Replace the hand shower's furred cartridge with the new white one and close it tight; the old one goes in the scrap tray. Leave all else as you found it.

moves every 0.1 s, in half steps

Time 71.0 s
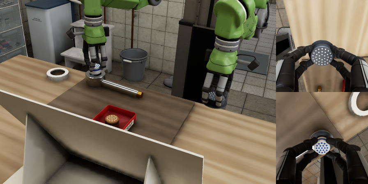C530 R466611483500600500455500589017t520484646i518517645m482516645r482483645e513558544 L560606427500600500450500414036t518526646i518474646m482474646r482526646e597568490

R502514502i501485494m501484494r501515495 Li501511497m501511497r501489497
R502514502i501485494m501484494r501515495 Li501511497m501511497r501489497
R502514502i501485494m501484493r501515494 Li501511497m501511497r501489497
R500508502t498512495i501484494m501484493r501515494 Li501511497m501511497r501489497
R500504502i501484494m501484493r501515494 Li501511497m501511497r501489497
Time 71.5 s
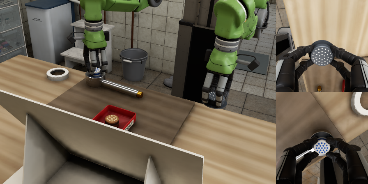C530 R466615483500600500455500589017t519484646i518517645m482516645r482484645e513559544 L560606427500600500450500414036t518526646i518474646m482474646r482526646e597568490

Ri501485494m501484493r501515494 Li501511497m501511497r501489497
R502500502i501485494m501484493r501514494 Li501511497m501511497r501489497
Ri501485494m501484493r501514494 Li501511497m501511497r501489497
Rt499509496i501488496m501488495r501511496 L498498504i501511497m501511497r501489497
Rt500503499i500496499m500496499r500504499 L481498515i501511497m501511497r501489497
R502500502500498498500t500499500i500501500m500501500r500499500 L457498528i501511497m501511497r501489497
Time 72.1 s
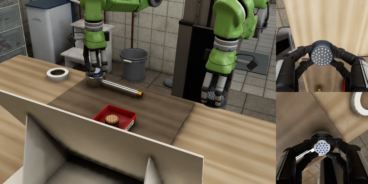C530 R466615483500600500455500589018t519483646i518517645m482517646r482483645e513559544 L559606428500600500450500414036t518526646i518474646m482474646r482526646e597568490

Rt500499500i500501500m500501500r500499500 L430500543i501511497m501511497r501489497
Rt500498500i500501500m500502500r500498500 L410500554i501511497m501511497r501489497
Rt500498500i500502500m500502500r500498500 L403500560i501511497m501511497r501489497
R500494502t499494500i500506500m500506500r500494500 L403500562t500490497i501514496m501513496r501487496
R500476502t499486500i500514500m500513500r500486500 L403498562t500489496i501516495m501515495r501485495
